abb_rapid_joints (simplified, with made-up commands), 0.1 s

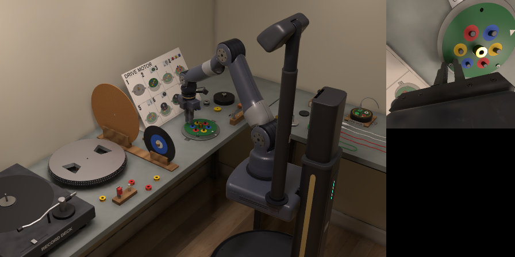R joints 17 44 79 0 57 -89, 535 -145 34, -1 0 -100, -95 31 1, 17. Torso joints 428. Base. Camera -624 1637 1261, 46 -72 -51, -84 -54 0
MoveAbsJ [17.0,44.0,78.9,-0.1,57.4,-88.5], v10, fine, tool0;
g_MoveTo 16.8;
Set_torso [427.6];
Set_base [0.0,0.0,0.0];

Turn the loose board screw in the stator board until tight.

MoveAbsJ [16.9,44.0,78.9,-0.4,57.4,-113.7], v20, fine, tool0;
